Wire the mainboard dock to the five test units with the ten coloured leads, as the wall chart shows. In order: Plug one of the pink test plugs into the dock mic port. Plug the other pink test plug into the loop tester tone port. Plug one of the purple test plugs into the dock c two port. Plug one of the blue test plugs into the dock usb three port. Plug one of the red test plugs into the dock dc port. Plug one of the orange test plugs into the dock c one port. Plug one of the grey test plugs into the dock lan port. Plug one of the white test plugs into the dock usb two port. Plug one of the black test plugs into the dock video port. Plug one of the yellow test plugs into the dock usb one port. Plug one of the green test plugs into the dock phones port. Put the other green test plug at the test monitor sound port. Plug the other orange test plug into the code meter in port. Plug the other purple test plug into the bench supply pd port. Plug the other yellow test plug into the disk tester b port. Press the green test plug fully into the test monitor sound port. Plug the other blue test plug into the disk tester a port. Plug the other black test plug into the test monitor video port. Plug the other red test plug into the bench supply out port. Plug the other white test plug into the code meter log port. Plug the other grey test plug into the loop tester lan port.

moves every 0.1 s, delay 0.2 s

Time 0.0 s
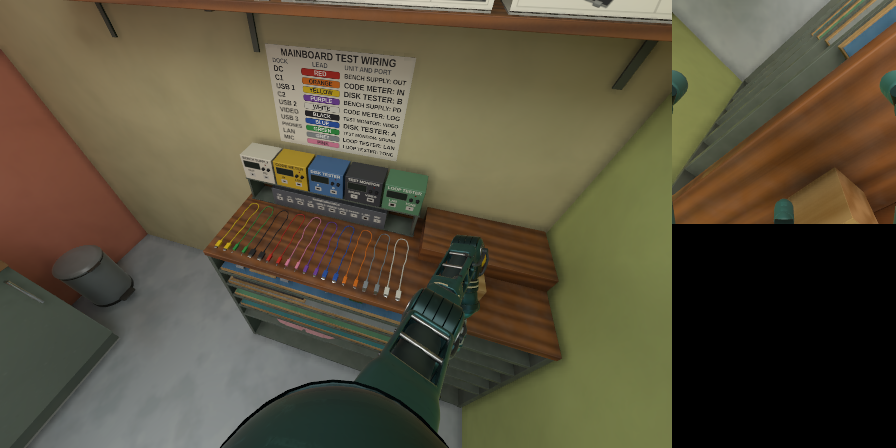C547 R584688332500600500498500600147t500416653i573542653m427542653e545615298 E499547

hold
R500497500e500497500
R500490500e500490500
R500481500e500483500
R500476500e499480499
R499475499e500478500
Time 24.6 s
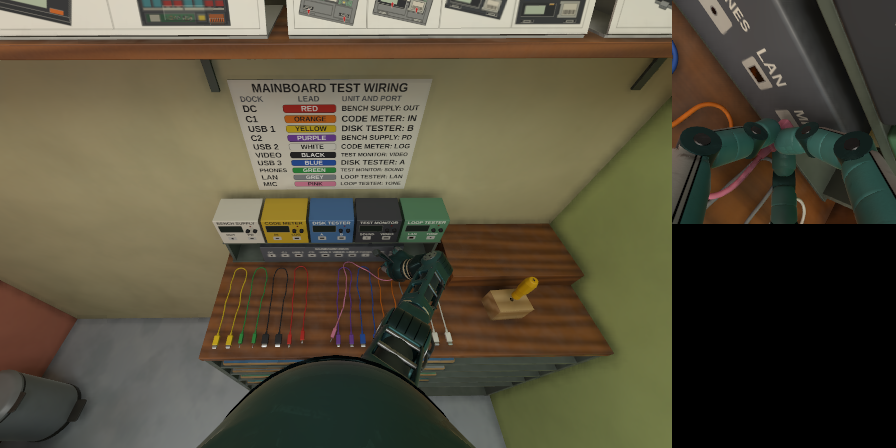C550 R553697378500569573587464535000t500488651i501500645m489506652e535629291 E500550

hold
R500501503t500521488i487492490m527484480
R500499496t500518490i490494493m524486483
R500499495t500516491i492495494m521488485
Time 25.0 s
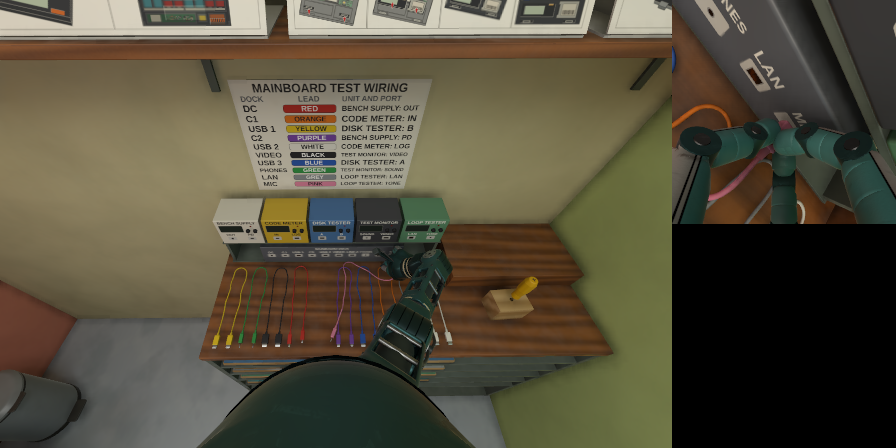C550 R553697378499569572587464535000t500488651i500500645m489506651e535628292 E500550

Rt500514492i494496495m519489487
Rt500509496i499500500m513493493
hold
Rt500510495m514492492
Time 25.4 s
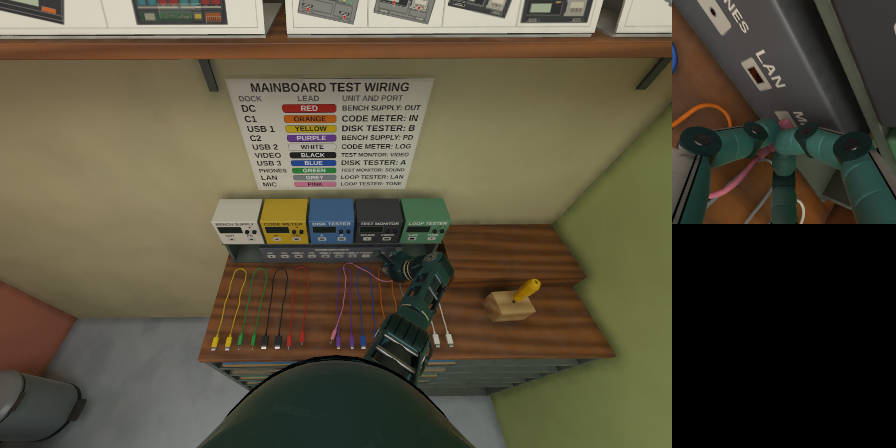C550 R553697374500569573586464535000t500487651i500500645m489506652e533631286 E500550

Rt500511494i498499498m515491490
Rt500509495m512493492
R500500500t500503499i499500500m504498498
R500500502t500499500i501500500m499500500
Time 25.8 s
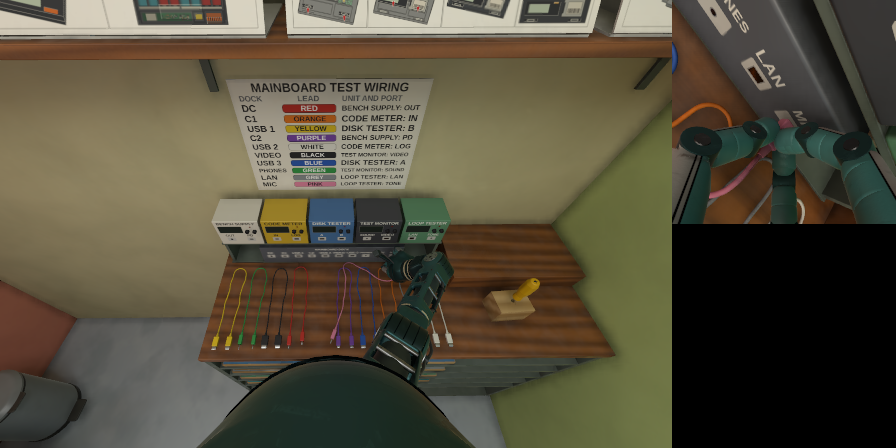C550 R553696375500568573586464535001t500487652i501500646m489506652e533631286 E500550

R500500501t500498500i501501500m499501500
R500500499t500498500i502501500m498501500
R500500497t500498500i503502501m498501500
R500500495t500497500i504502501m497502500
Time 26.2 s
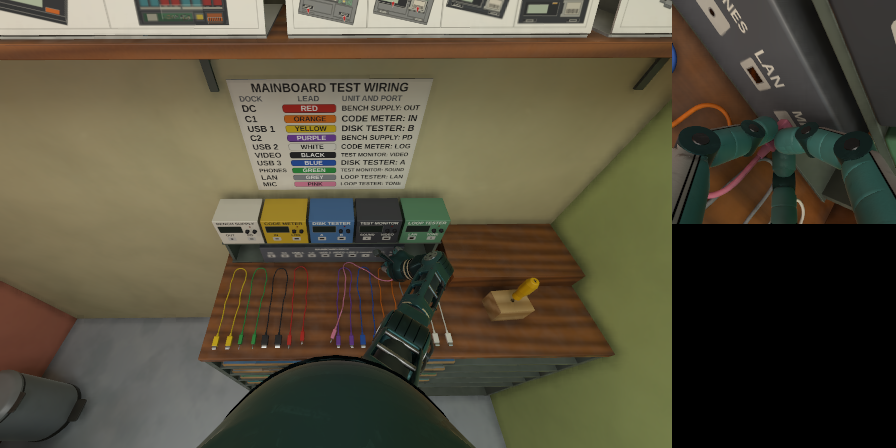C550 R553697376500569573587464535004t500485652i501501646m487507653e534631288 E500550

R500500493m498501500
R500500491i507504503
R500500494i508505504
Ri509505505
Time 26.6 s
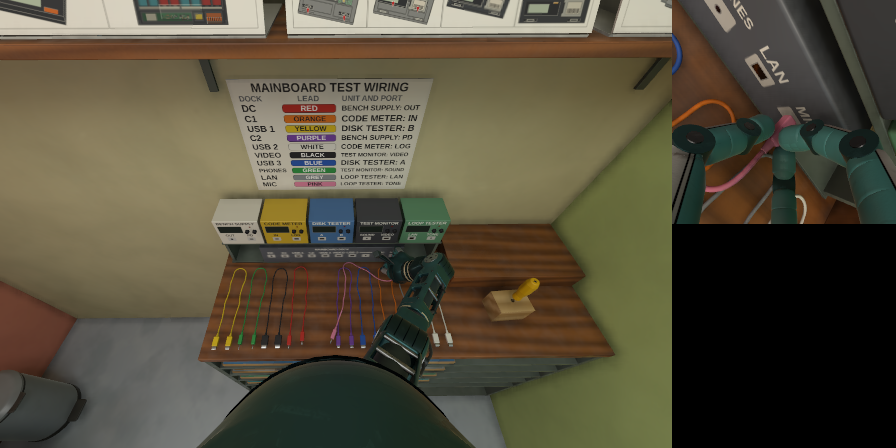C550 R553697374500569573586464535009t500483652i504502646m485509652e533632285 E500550

hold
R500500500i504502502
hold
Ri502501501
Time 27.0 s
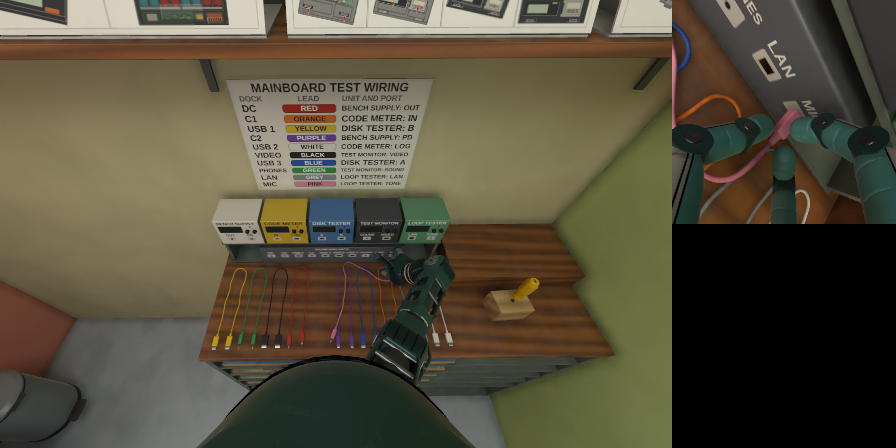C550 R553697373500569573587464535017t500482652i513507651m485509653e533633284 E500550

R500498499t500499500i502501501m498501500
R500491494
R500485488500498499500
R498486487502489496500t500499500
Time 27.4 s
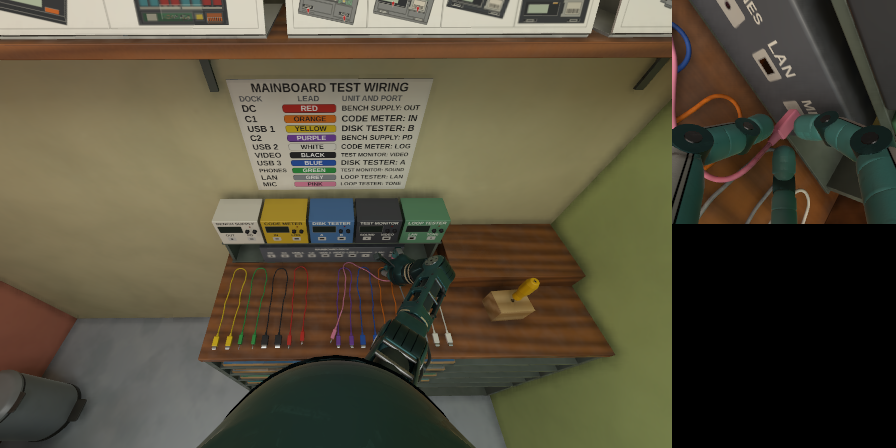C550 R553696372500569573587464535020t500481652i516509652m484509653e532634284 E500550

R495491490503479493500
R490495493504471491500
R486497493504468491500
R482498490504467492500
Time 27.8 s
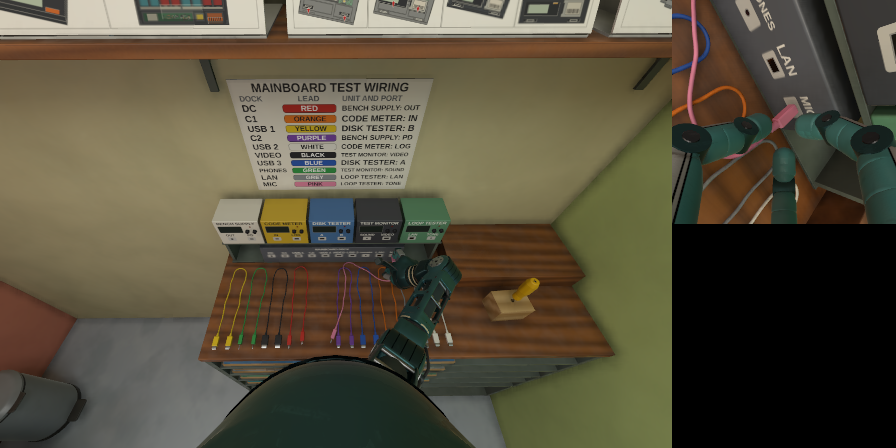C550 R553692368495567574581460542022t500480652i516509653m483510653e532636281 E500550

R479499488503467492500
R478499487503467492500
R478500487503466493500
R479500487503466494500
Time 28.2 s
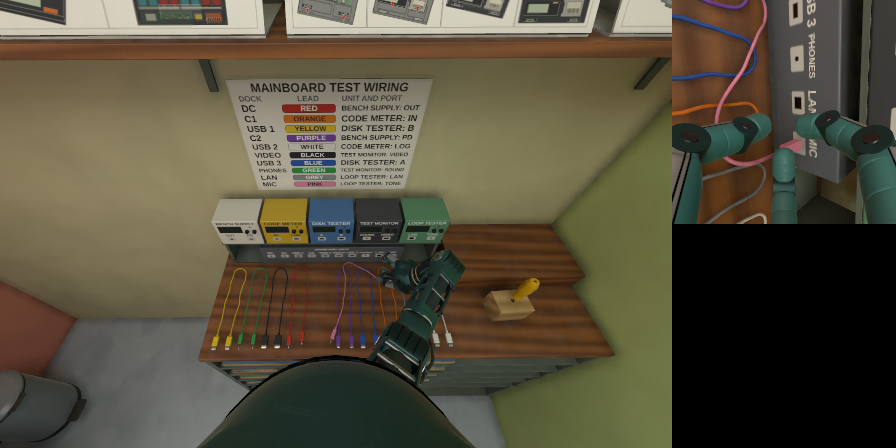C550 R545690363468565568545447572022t500480652i516509653m483510653e533633283 E500550

R479500488503466494500
R478500487503466494500
R478500487502467495500
R478499488502467495500
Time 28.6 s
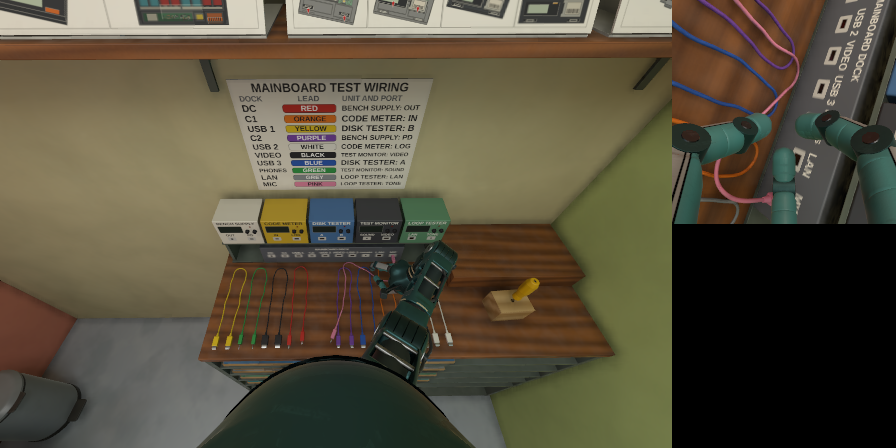C550 R535690358445566550503441581022t500480652i516509653m483510653e533631288 E500550

R478500488502466495500
R478500487501466495500
R478500487500466496500
R479500486498466496500
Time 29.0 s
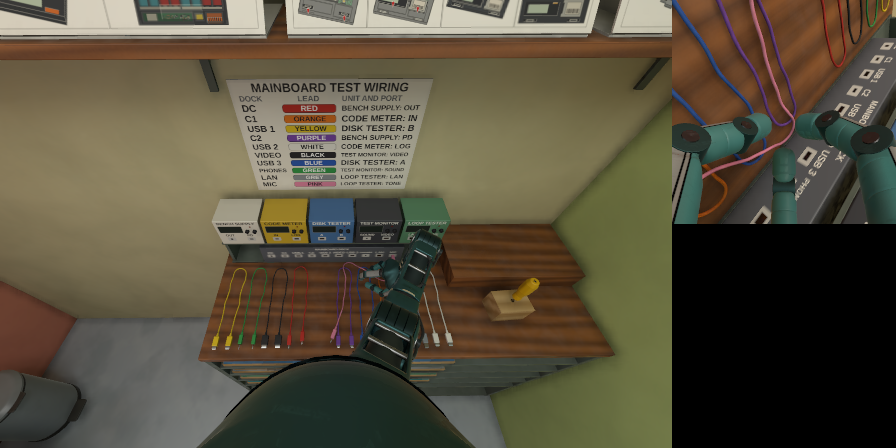C550 R526690352432570523462440570022t500480652i516509653m483510653e529629293 E500550

R479501484497466495500
R478501482497466496500
R478502481496466496500
R479504478495467495500
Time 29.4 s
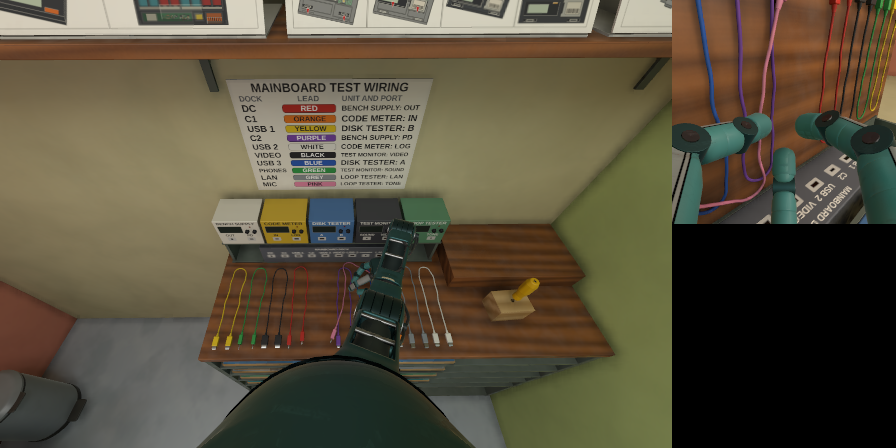C550 R518691344434574488430444544022t500480652i516509653m483510653e522627297 E500550

R481507473493468494500
R486509465489472493500
R490510460485477492500
R494509462485484492500
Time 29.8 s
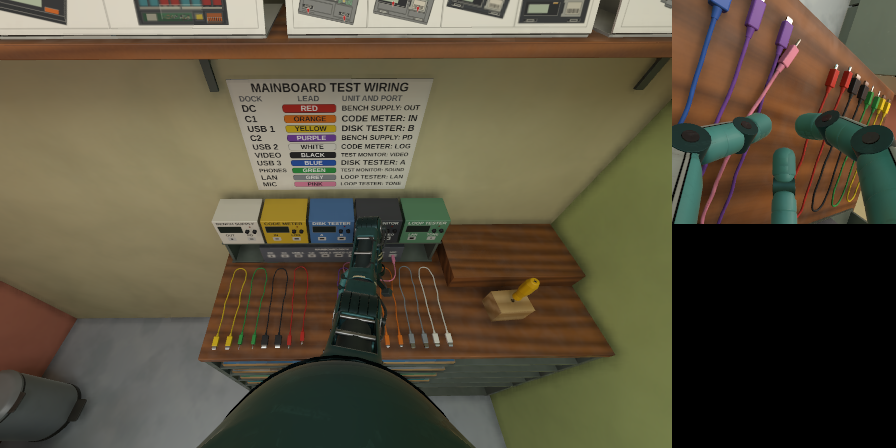C550 R510692334452576455413452510022t500480652i516509653m483510653e512629297 E500550

R497507470487490494500
R499504483
R500501494497499499500
R500500499
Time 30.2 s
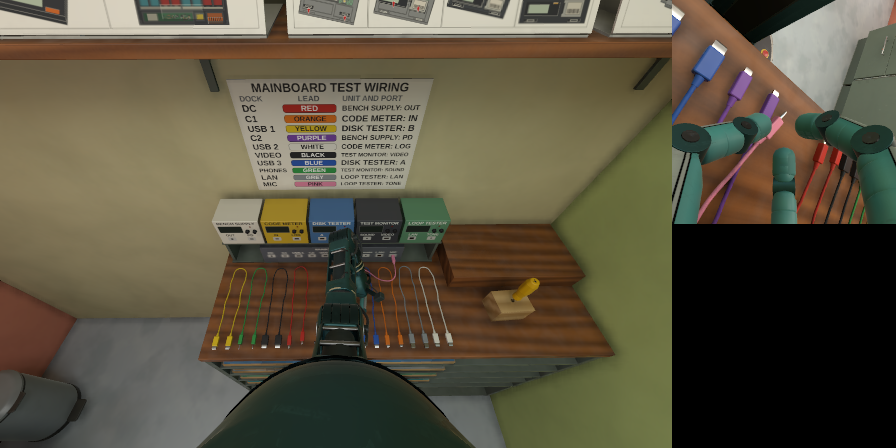C550 R508696319474569432408462496022t500480652i516509653m483510653e505633294 E500550

hold
R499501500
R500504500e500504500
R500507500e500509500
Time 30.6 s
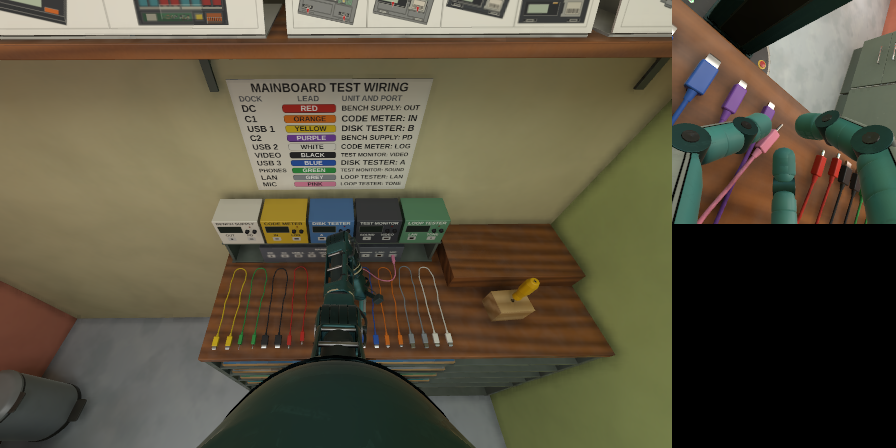C550 R508696317476567430407462496022t500480652i516509653m483510653e504633293 E500550

R500508500e500510499
hold
hold
hold
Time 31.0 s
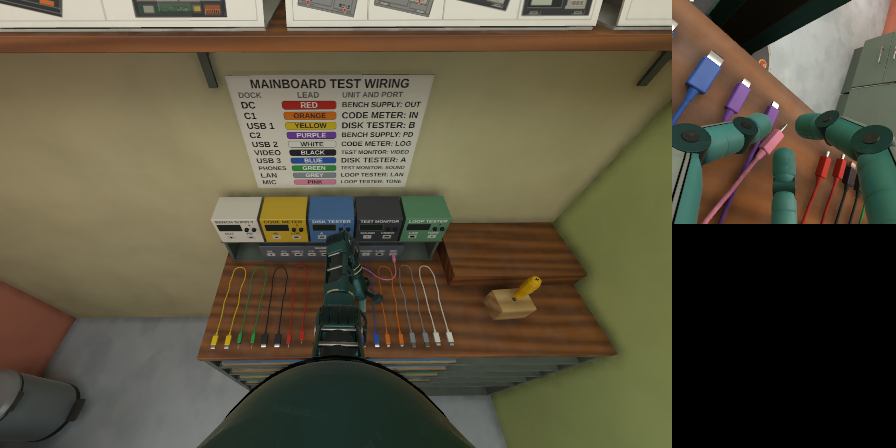C550 R508696317476567430407462496022t500480652i516509653m483510653e505633293 E500550

hold
R495503500
R490506500500500499500
R488509499
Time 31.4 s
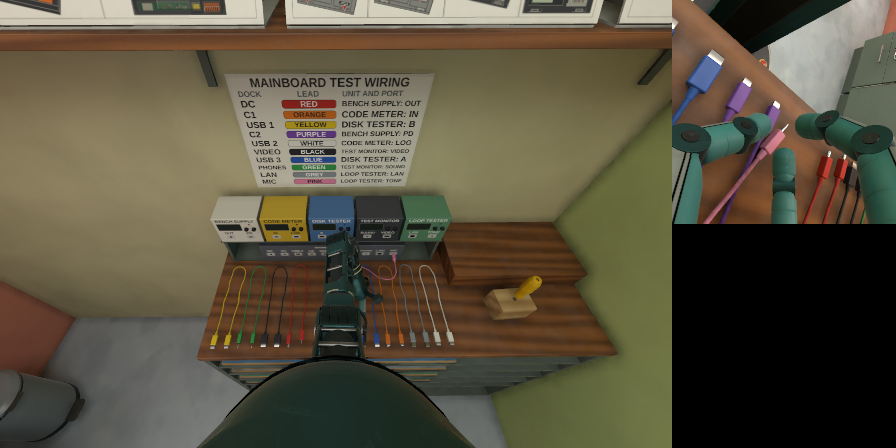C550 R508696317476567430407462496022t500480652i516509653m483510653e505633293 E500550

R488510499
R491512499
R494513500
R497509500
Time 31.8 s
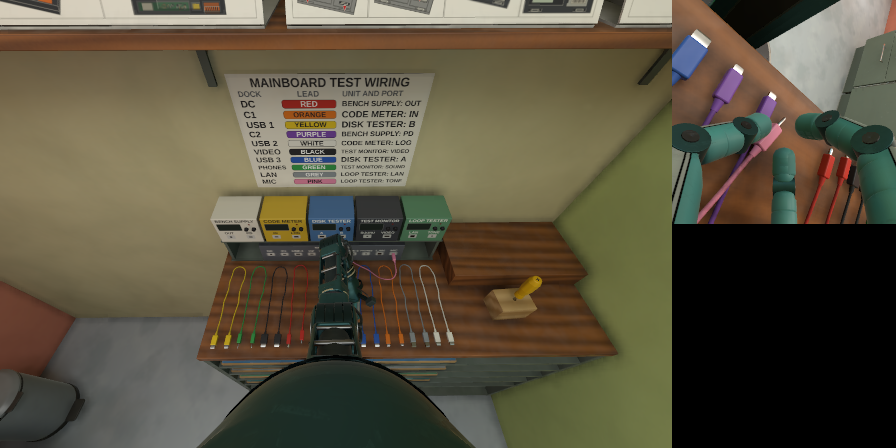C550 R503700317476567430407463496022t500480652i516509653m483510653e503632294 E500550

hold
hold
hold
Ri497498500m503498500
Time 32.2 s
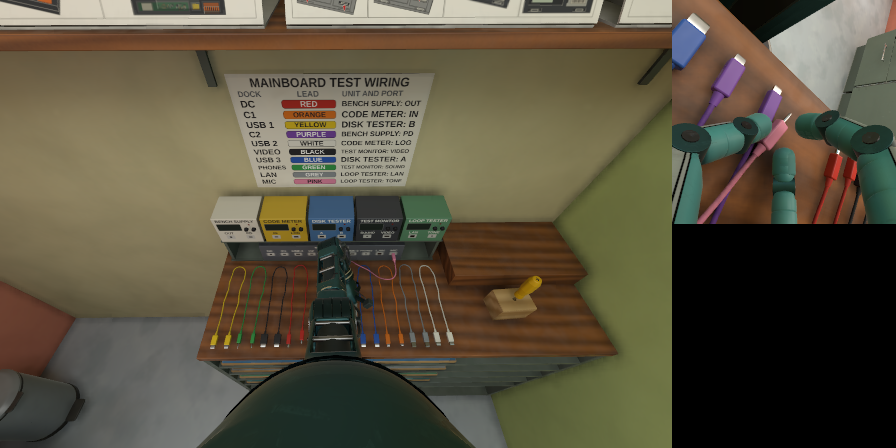C550 R502703317476567430407463496022t500480652i516509653m483510653e502631296 E500550

R500501500i495497500m505497500
R500502500
R500502500i495497500m505497500
R500502500m505497500
Rt500502500i496498498m504498498
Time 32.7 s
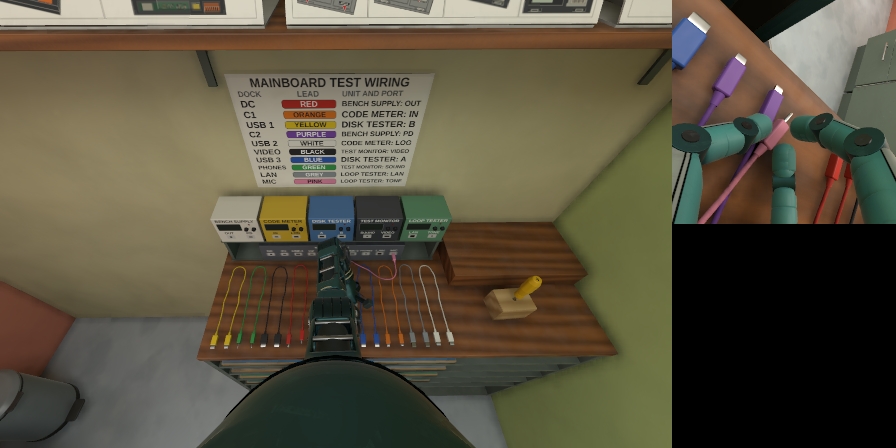C550 R502703317476567430407463496015t500481652i512507653m487508653e502631296 E500550

Rt500503499i496497497m504498497
hold
hold
Rt500503499i498499499m503499499
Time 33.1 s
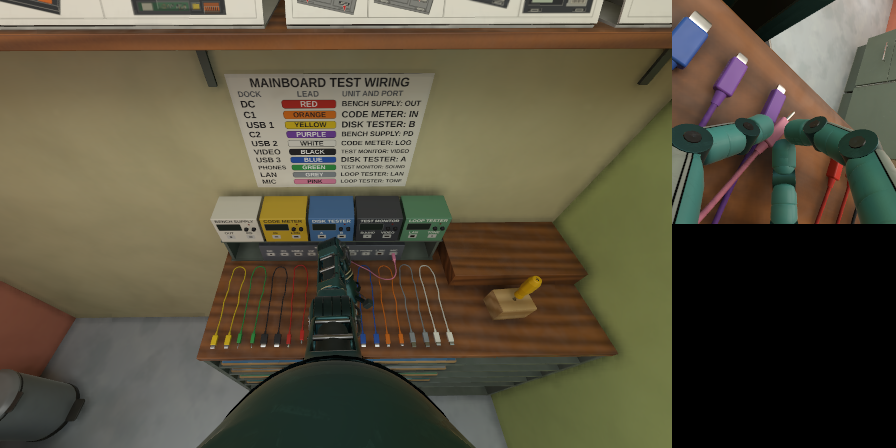C550 R502703317476567430407463496007t500482652i508504651m491505651e502630297 E500550

hold
hold
R499499499
R497499499500499500500
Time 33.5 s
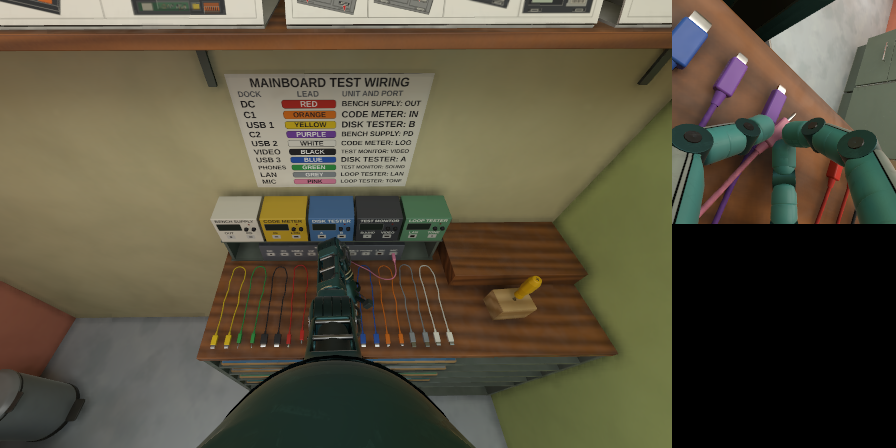C550 R502703317476567430407463496006t500482652i506504650m491505651e502630297 E500550

R493498499500497500500
R490499498500496500500
R488500498500495500500t500501500m501499499
R488501498500495500500
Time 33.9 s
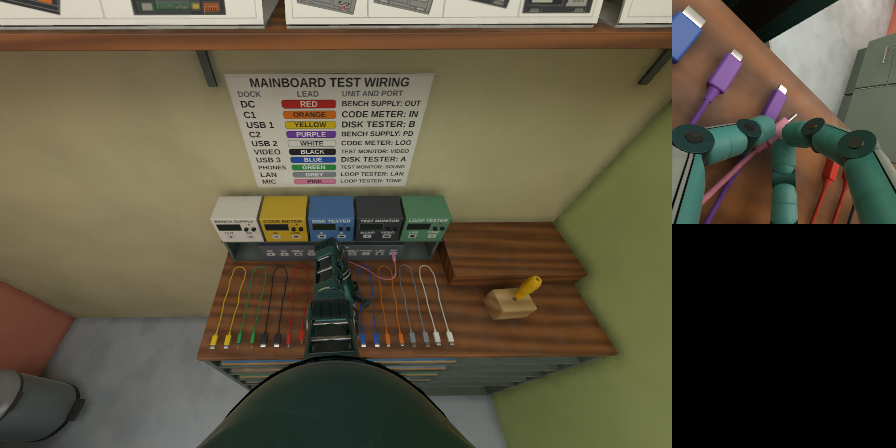C550 R500703317478567429407463494005t500484651i506504650m492505651e501631296 E500550

R491502499
R495502499i499500500
hold
R500501499500499500500t500501500i499499500m502499499
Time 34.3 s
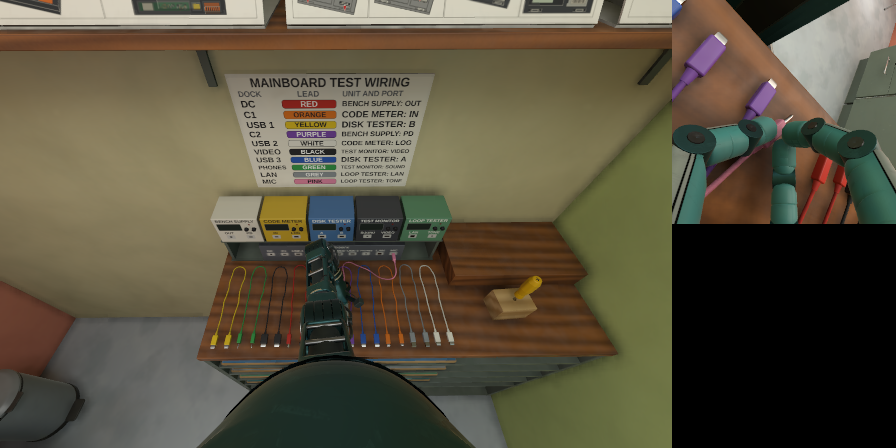C550 R496703316482567428408463489004t500485651i506504650m492505651e498632295 E500550

Ri498499499m503498499
R499501500
hold
hold
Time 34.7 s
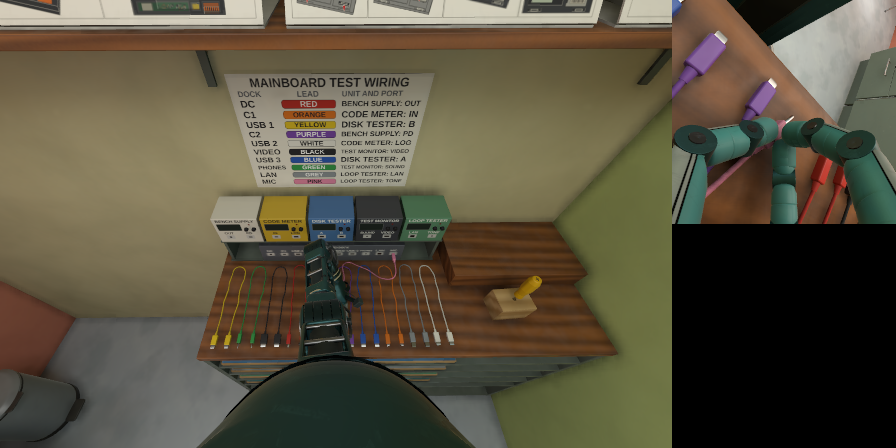C550 R496703316483567428408464488004t500486651i506504650m492505651e497632295 E500550

hold
Rm502499499
R500500499t500498501i503502501m498501500
Rt500495501i509505502m493504501
R500502500i511506502m491505501
Rt500495501
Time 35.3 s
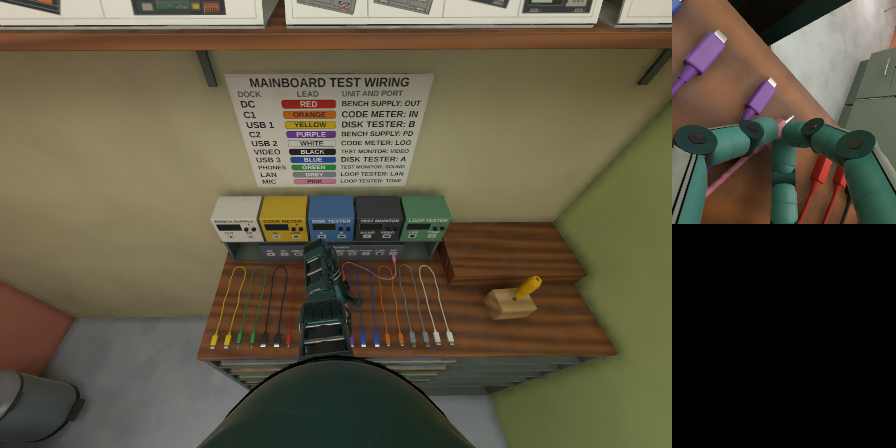C550 R496703316483567428408464488004t500486651i507504650m492505651e497631295 E500550

R500502500t500498501
hold
hold
hold
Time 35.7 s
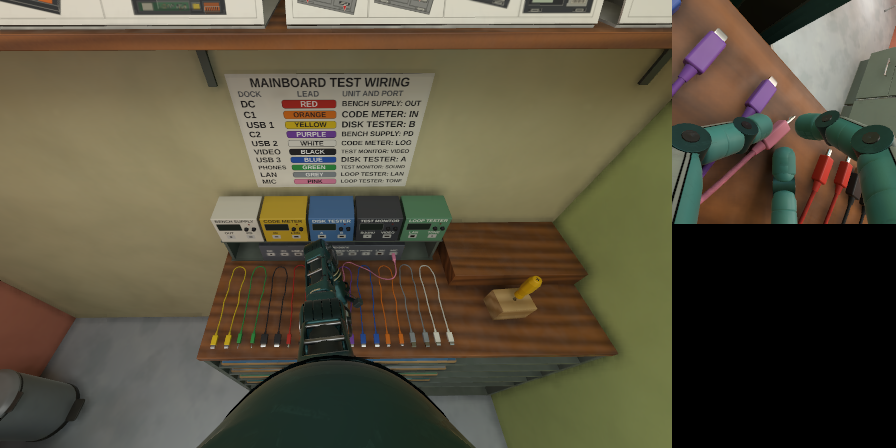C550 R496704316483567428408463488022t500480652i517510652m483510652e497631295 E500550

R501501500500507500500t500505500i496497500m504498500
R503502500500512500500
R503503500500509501500t500505500i495497500
R502504500t500504500i495497500m504498500
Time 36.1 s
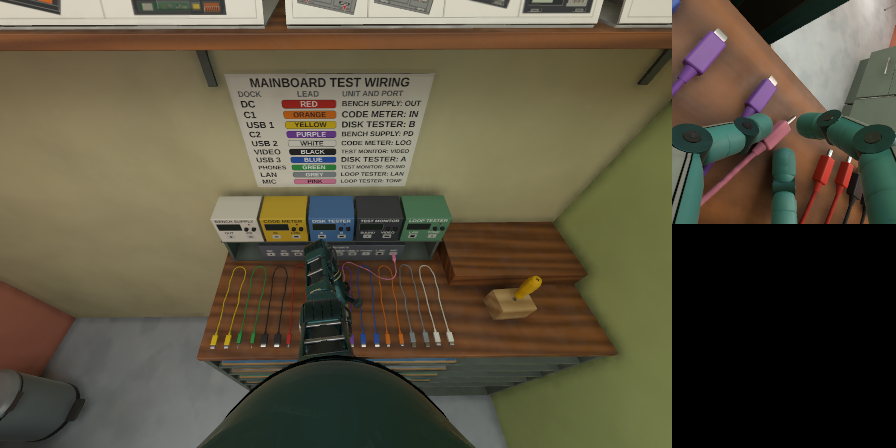C550 R496704316481567429407464491021t500482652i517510653m483510652e498631296 E500550

R500504500500501500500t500499500i497498499m500500501
Rt500501499i496498497m504498498
Rt500502498i496498497m504497497
Rt500504499m505497498
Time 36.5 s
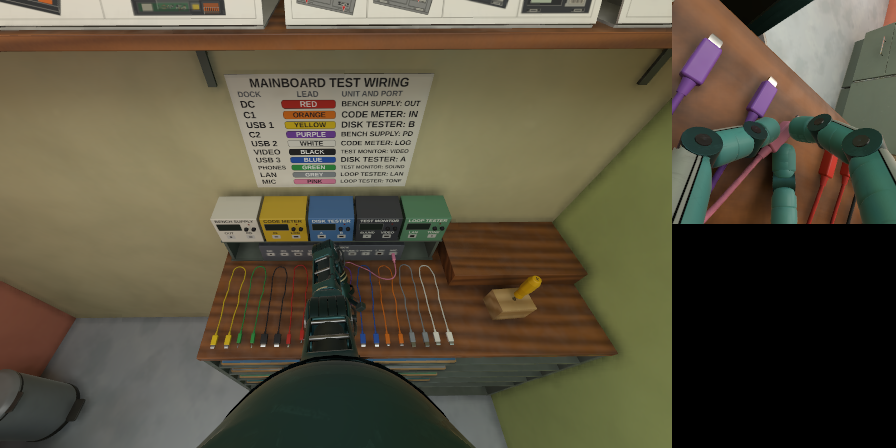C550 R497705316474567430407463498011t500487652i512507653m487508652e499630297 E500550

hold
hold
R499502510507500501500t500506497i495497497m508495495
R499500521514502503500t500511495i490494494m514492492
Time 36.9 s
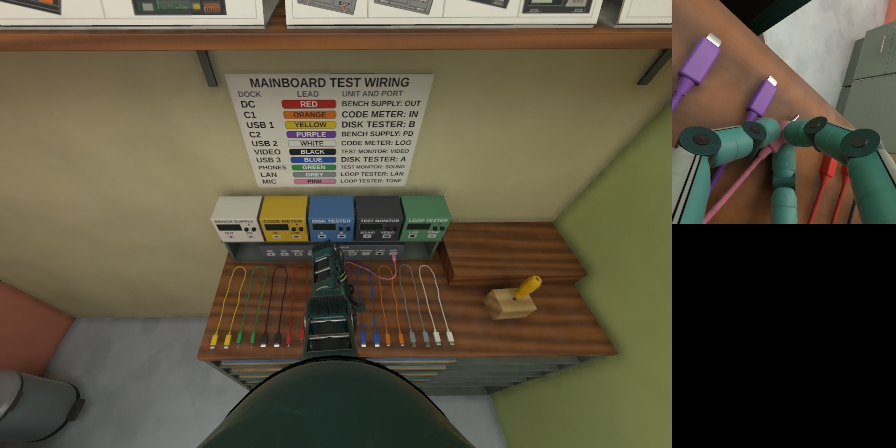C550 R497705316474567430407463499007t500487651i508504650m488507652e500630297 E500550

R500493530520507508500t500512494i488493493m516490490
R504484531522511513500
R512475527522516517500i493496495
R520469518520520520500i495497496
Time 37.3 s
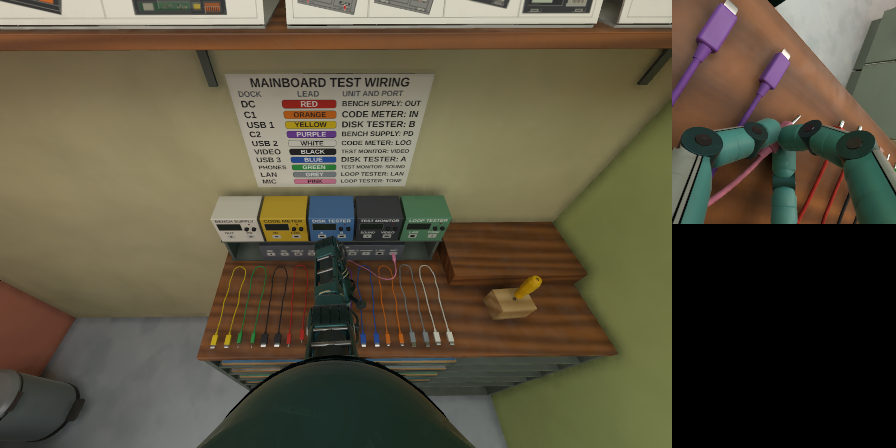C550 R496704323468576443409459497002t500488651i503501647m488507652e502634293 E500550

R530468506519522521500
R539468495520523520500
R545468485521524517500
R548467479521524513500
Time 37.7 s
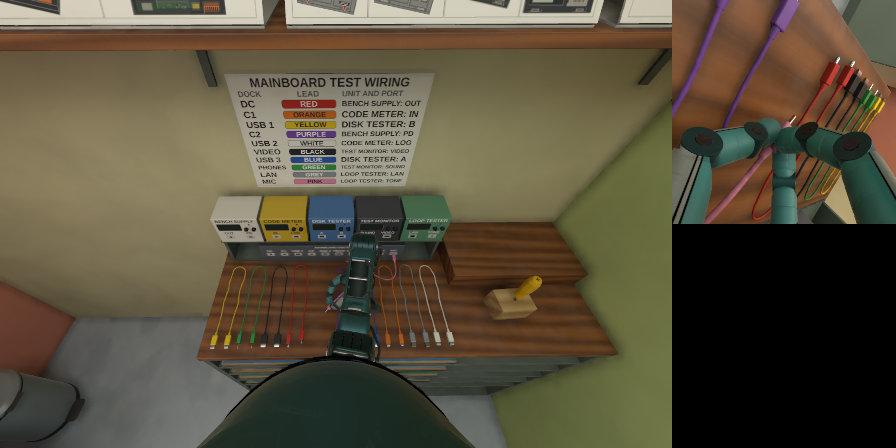C550 R503693332438575478423437503001t500488651i501501646m488507652e512640281 E500550

R549465480520525509500
R550464485519527506500
R552466493515528506500
R555470500510528507500
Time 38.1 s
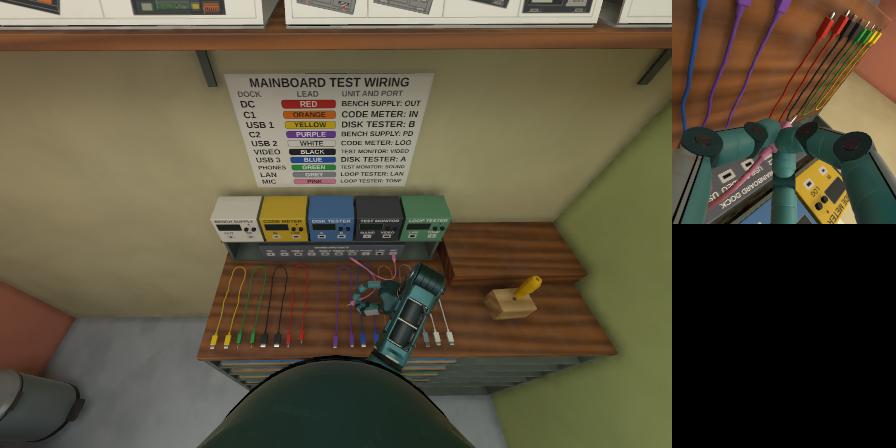C550 R519680328424563518437423506001t500488652i501501646m488507652e517646262 E500550

R556478508504529511500
R554486514500531515500t500508496i500499500m511493494
R548492523496531518500t500509495m511492493
R540495531493530519500t500510495i497498499m513491492
